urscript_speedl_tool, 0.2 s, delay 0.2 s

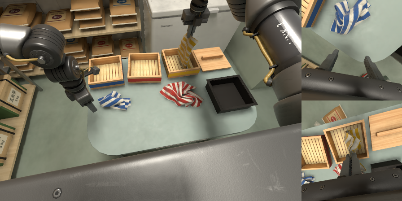R 199 454 640, -1 100 4, 98 0 18, 3. L -258 521 283, 0 100 0, 58 0 -82, 70. Camera 672, 0 87 49, 100 0 0

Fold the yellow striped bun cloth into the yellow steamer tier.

speedl(in_tool([-0.001, -0.047, 0.048, 0.03, 0.05, 0.00]), a=5) # right
rq_move(255) # right
speedl(in_tool([0.000, 0.000, 0.000, 0.00, 0.00, 0.00]), a=5) # left
rq_move(94) # left
